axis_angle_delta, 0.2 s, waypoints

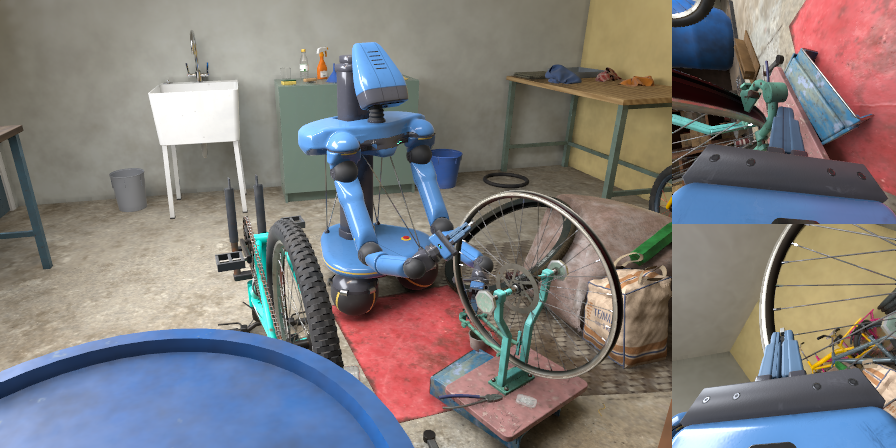R 690 -154 604, 37 69 62, 82 7 -57, 5. L 701 -98 239, 42 -73 -54, -27 47 -84, 0. Base. Camera 1730 -1416 1270, -76 53 -38, 58 81 -2

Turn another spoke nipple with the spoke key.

right position: 0.0 0.2 0.1; rotation: -0.58 -0.58 0.57 0.1; gripper: 0.0
left position: 0.0 0.0 0.1; rotation: -0.94 -0.34 -0.01 0.1
base: 0.0 0.0 0.0
